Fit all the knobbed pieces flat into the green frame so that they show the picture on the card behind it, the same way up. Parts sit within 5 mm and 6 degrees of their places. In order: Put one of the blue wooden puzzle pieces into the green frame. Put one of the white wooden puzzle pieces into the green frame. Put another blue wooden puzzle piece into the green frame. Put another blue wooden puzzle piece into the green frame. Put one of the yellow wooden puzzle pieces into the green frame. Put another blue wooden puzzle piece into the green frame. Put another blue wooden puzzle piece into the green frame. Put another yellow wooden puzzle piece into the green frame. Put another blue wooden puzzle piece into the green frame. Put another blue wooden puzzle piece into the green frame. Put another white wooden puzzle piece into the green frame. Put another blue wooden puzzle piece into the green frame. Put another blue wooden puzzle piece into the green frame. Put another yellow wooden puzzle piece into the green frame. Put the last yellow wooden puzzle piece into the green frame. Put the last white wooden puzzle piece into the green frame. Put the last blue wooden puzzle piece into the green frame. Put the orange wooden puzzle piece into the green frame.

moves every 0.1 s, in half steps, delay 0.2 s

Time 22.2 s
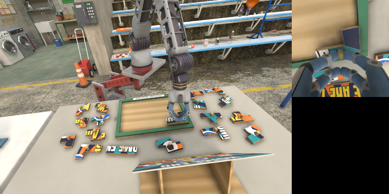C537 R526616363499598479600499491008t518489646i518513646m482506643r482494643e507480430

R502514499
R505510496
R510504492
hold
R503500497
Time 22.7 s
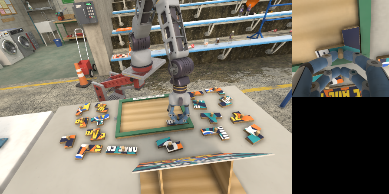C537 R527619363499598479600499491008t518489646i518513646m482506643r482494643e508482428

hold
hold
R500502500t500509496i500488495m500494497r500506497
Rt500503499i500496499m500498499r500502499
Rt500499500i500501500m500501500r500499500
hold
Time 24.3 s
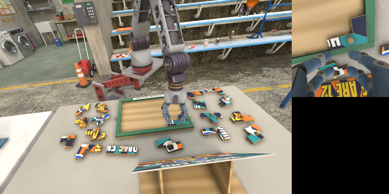C537 R521612359498598482599499487032t518476646i518524646m482521646r482479646e502480429

R405502453508514499500
R406500454508514499500
R406504454508516499500
R405502453506514500500
R407502452506514500500
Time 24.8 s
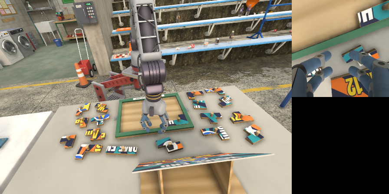C537 R498612348498599489597499475034t518475646i518525646m482525646r482475646e490485421

R407500454507514497500
R412502454507514497500
R418504458506514498500
R432508467506512498500
R446514474504508498500
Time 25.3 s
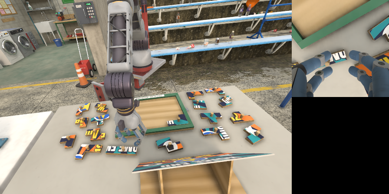C537 R471613335499600497592499462034t518475646i518525646m482525646r482475646e477494412

R465522482502504499500
R478526489
R491520495
R497508499
hold
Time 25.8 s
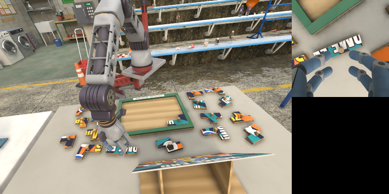C537 R459617329501600500590499456034t518475646i518525646m482525646r482475646e469503407

hold
R504518500501502502500t500501500i500499500m500499500r500501500
R508532499t500505500i500495500m500495500r500505500
R508532499t500508500i500492500m500492500r500508500
R503518501t500510500i500490500m500490500r500510500
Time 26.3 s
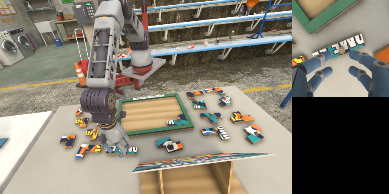C537 R459620329500600500589500455033t518476646i518525646m482524646r482476646e469504406

R500508500t500505500i500495500m500495500r500505500
R500504500t500504499i500494498m500494498r500506498
Rt500501500i500499500m500499500r500501500
Rt500504501i500497501m500497501r500503501
Ri500497501m500497501r500503501
Rt500501499i500498499m500499499r500501499
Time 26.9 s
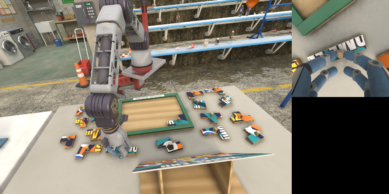C537 R459624329500600500589500455013t518486646i518514646m482514646r482486646e470506405

Rt500504497i500492496m500494497r500506497
R500500500t500508495i500487494m500490495r500510495
R500488500t500510496i500486494m500488495r500512495
R500474500t500510496
R503452503t500511496i500485494m500492497r500508497
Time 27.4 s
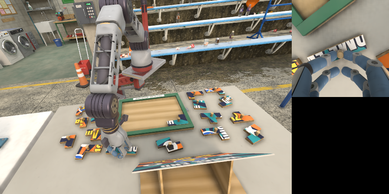C537 R460624329500600500589500455009t518488646i518513646m482508644r482492644e470506405

R509440507500498500500
R522440517500496500500m500492496r500508496
R535452527500496500500
R548468539500494500500
R558482547500492500500
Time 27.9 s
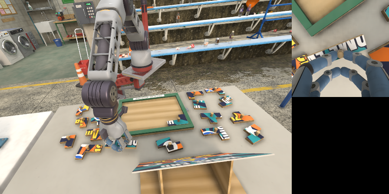C537 R462612330500600500590500456008t518489646i518513646m482506644r482494644e471499409

R568492554500490500500
R569496558500490500500
R572500559500490500500
R571500557500492500500
R568500554500492500500
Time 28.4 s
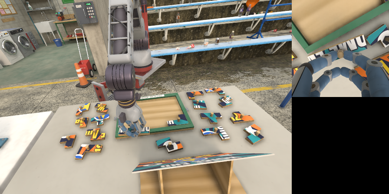C537 R477608342499600499593500463008t518489646i518513646m482506643r482494643e479488418

R559500549499492498500
R550504542499492498500
R540508533500494500500
R528518521
R518524512
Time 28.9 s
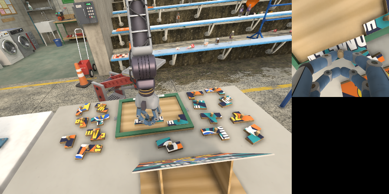C537 R493608356500600498595500470008t518489646i518513646m482506643r482494643e488481425

R507532506
R502532504
R500522500
hold
hold
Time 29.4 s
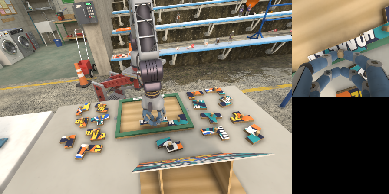C537 R497614359499600498596500471008t518489646i518513646m482506643r482494643e490482423

hold
R497506499499498503500
R497512499497496503500
R500518500499496503500
R500518500
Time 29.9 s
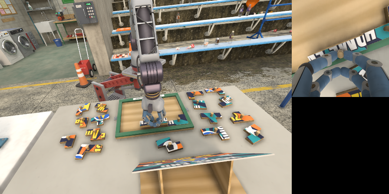C537 R497616359499600498596500472008t518489646i518513646m482506643r482494643e490483423

R500518500
R499514498
R503510497
R506506493
hold
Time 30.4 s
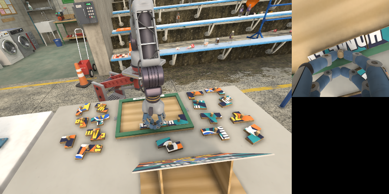C537 R497620359498600498596501473008t518489646i518513646m482506643r482494643e491485420

R501500497
hold
hold
R500502500t500508497i500489496m500494498r500506498
Rt500503499i500496499m500498499r500502499
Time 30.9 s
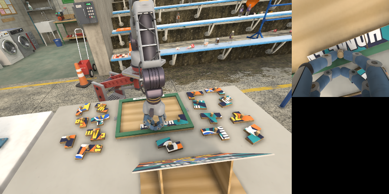C537 R498621358498600498596501473008t519489646i518513646m482506643r482494643e491486420

Rt500499500i500501500m500501500r500499500
hold
R500498500t500499500m500501500r500499500
R501490502i500501500
R504472505t500497500i500503500m500503500r500497500
R510458509t500493500i500507500m500508501r500492501
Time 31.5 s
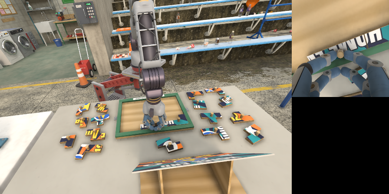C537 R498621358498600498596501473012t519487646i518514646m482507644r482493644e491486420

R524462521t500490500i500510500m500514502r500486502
R538476534t500492500m500513502r500487502
R554490552m500509501r500491501
R564496562m500505501r500495501
R574498569502502499500
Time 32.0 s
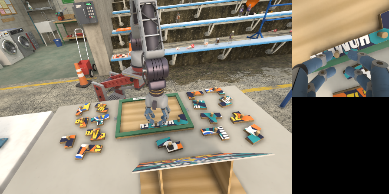C537 R502613362498600497596501473031t519477647i518523646m482520646r482480646e493481426

R577500572
R579500576m500501500r500499500
R579500576502500499500
R578500574
R578500574
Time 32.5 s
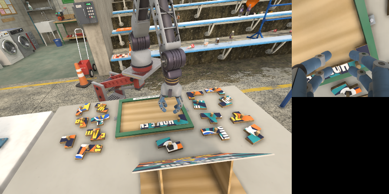C537 R521613379498600498596501472034t519475647i518525646m482524646r482476646e503475435

R578500574501500497500
R578500574
R579500576504500498500
R578500574
R574500569
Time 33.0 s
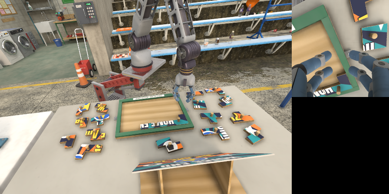C537 R541613398499600498596501472034t519475647i518525646m482525646r482475646e514472444

R567502563501500497500
R556508553
R545516542
R529524529
R518526517
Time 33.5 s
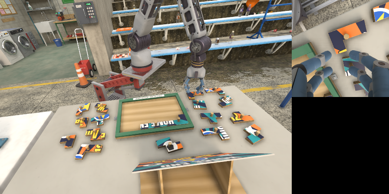C537 R559613415500600499596500472034t519475647i518525646m482525646r482475646e524472453

R507520508
R503508503
hold
hold
R499514503t500503500i500497500m500497500r500503500
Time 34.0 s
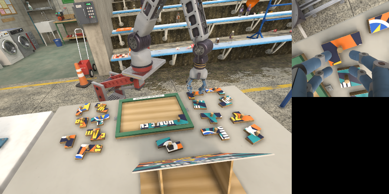C537 R564618420500600500596500472034t519475647i518525646m482525646r482475646e529475453

R500528506t500507500i500494500m500494500r500506500
R500530506t500510500i500491500m500491500r500509500
R501518502t500510500i500489500m500489500r500511500
R500510500t500505500i500494500m500495500r500505500
Rt500504500i500496500m500495500r500505500
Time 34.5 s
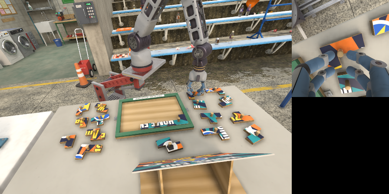C537 R564622421500600500596500472022t519482647i518520646m482520646r482480646e531477451

Rt500502499i500498499m500498499r500502499
Rt500506498i500491497m500492497r500508497
Rt500510495i500485494m500487494r500513494
Rt500511495i500484493m500487494r500513494
Rt500512495i500484493m500490496r500510496
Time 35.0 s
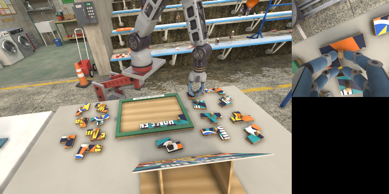C537 R564624421500600500596500472010t519488647i518514646m482511645r482489645e532477450

R500498500
R500488500
R499474498
R495454498500504500500
R490440496500510500500
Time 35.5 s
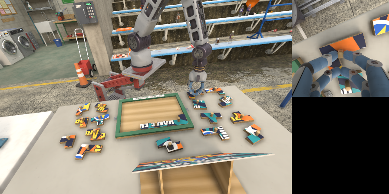C537 R564622421500600500596500472008t519489646i518513646m482506644r482494644e531477451

R475440493500524500500
R462452487500540500500
R446470483501560502500
R434482482501574502500
R425494481501580502500
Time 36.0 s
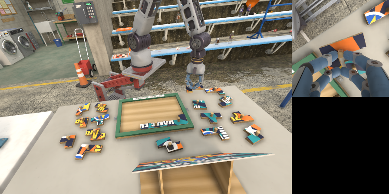C537 R559610419500600500590500457008t519489646i518513646m482506644r482494644e522469456

R423496480500580500500
R424500479500580500500
R425500481499580503500
R432502482499580503500
R437502485501578502500
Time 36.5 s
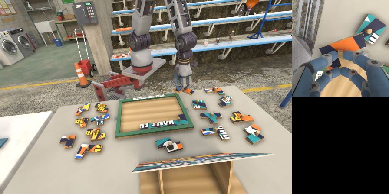C537 R541608414500600500543500410008t519489646i518513646m482506644r482494644e511466455

R450504488500566500500
R461508490501550502500
R475516493499530503500
R484524493
R493532499
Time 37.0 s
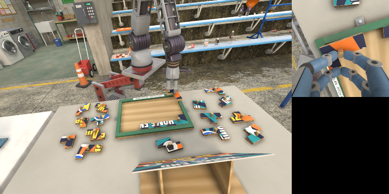C537 R525609410499600501480501402008t519489646i518513646m482506644r482494644e504465453

R497532499500500500500
R500522500
hold
hold
hold
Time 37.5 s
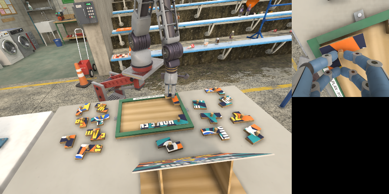C537 R524616410499600500477500403008t519489646i518513646m482506644r482494644e506468447

R501504502
R501510502501500497500
R501516502
R500518500
R500518500
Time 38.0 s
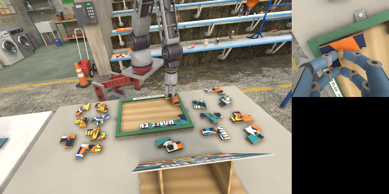C537 R524617410500600501477501403008t519489646i518513646m482506644r482494644e506469446

R500514500
R504508505
R506504508
R505502507
hold
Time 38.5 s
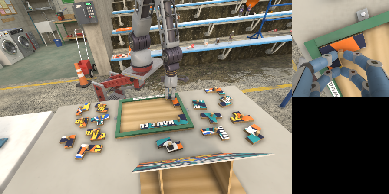C537 R525620411500600501477501403008t519489646i518513646m482506644r482494644e508471443

hold
hold
Rt500505498i500492497m500496498r500504498
R500502500t500499500i500499500m500499500r500501500
Ri500501500m500501500r500499500
hold
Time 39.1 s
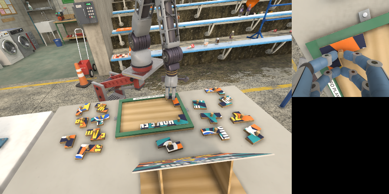C537 R525621411500600501477501403010t519488646i518514646m482506644r482494644e508471443

R500496500t500499500i500501500m500501500r500499500
R500490500m500501500r500499500
R504474500t500495500i500505500m500505500r500495500
R513460501500504500500t500492500i500508500m500511501r500489501
R532462500500510500500t500490500i500510500m500515502r500485502
R549476499500516500500m500512502r500488502
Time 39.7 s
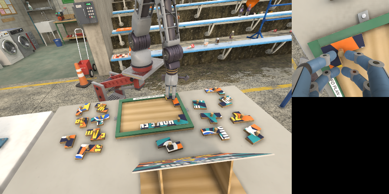C537 R525619411500600501477501403015t519485647i518516646m482509644r482491644e508470445

R570490497500524500500i500503500
R585496497500530500500m500504501r500496501
R598500497500532500500
R601500498500532500500
R603500499500532500500
